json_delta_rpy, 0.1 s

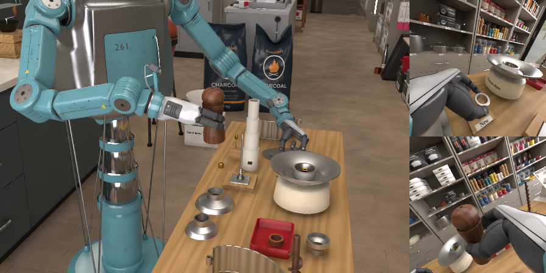R 584 -81 1081, 7 91 -40, 100 -8 0, 38, tips 15 20 124, 21 72 125, 4 74 125. L 541 315 843, 26 -74 -62, -94 -33 0, 18, tips 14 -24 124, 15 -70 125, 6 -45 63. Base. Camera 1386 -862 1490, -67 63 -38, 68 73 2

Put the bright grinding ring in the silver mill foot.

{"right": {"grip": 0.24}, "left": {"position": {"x": 1.7, "y": 0.9, "z": 4.5}, "rotation": {"roll": -0.2, "pitch": 0.3, "yaw": 0.5}, "grip": 0.04}}
